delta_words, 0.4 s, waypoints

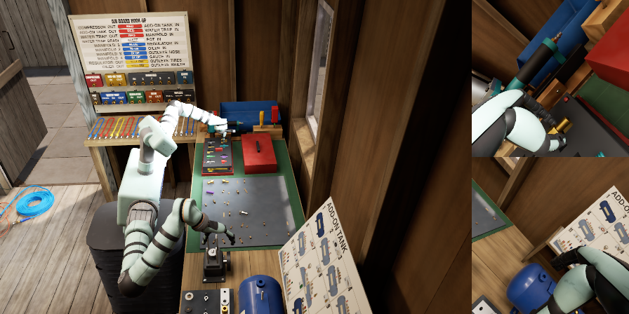R -85 1000 832, 0 100 0, 100 0 6, 81, tips 13 -10 103, 18 89 104, 3 90 105. L -108 1285 1890, -2 100 0, 2 0 -100, 6, tips 13 -26 105, 13 -51 105, 5 -38 54. Base. Camera 1359, -1 60 80, 100 2 0

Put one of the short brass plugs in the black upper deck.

R right 0t500500500i500500500 L left 1 down 1 away 1 tipnear 1 open 5t500504500i500497500m500500500 B500500500
